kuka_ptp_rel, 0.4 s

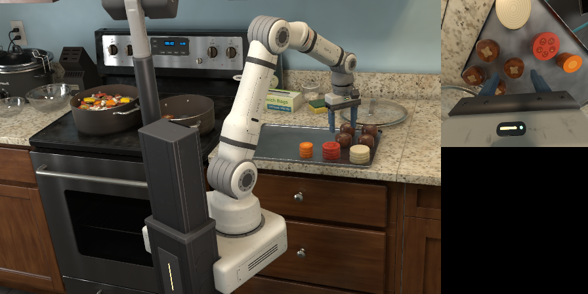R joints 3 22 101 0 57 -68, 573 -25 76, -1 1 -100, -90 43 1, 69. Torso joints 461. Base. Camera -996 -1084 923, 62 66 -43, 69 -71 -10

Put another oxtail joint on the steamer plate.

PTP_REL {A1 0.11, A2 1.46, A3 1.33, A4 0.02, A5 -2.81, A6 -0.14}
